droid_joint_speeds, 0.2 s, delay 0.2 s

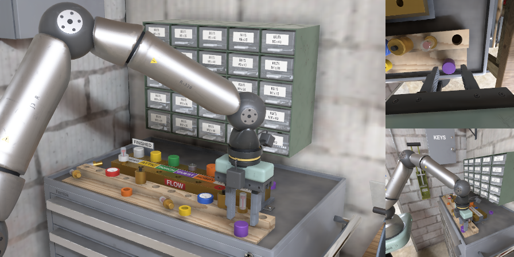R joints -6 34 -49 101 30 59 -52, 485 -252 40, 0 0 -100, -2 -100 0, 44. Torso joints 537. Camera -329 -656 493, 81 52 -28, 54 -84 0

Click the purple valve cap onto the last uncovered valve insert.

[0.05, 0.08, 0.08, 0.05, 0.07, -0.13, -0.04, 0.60, 0.000]
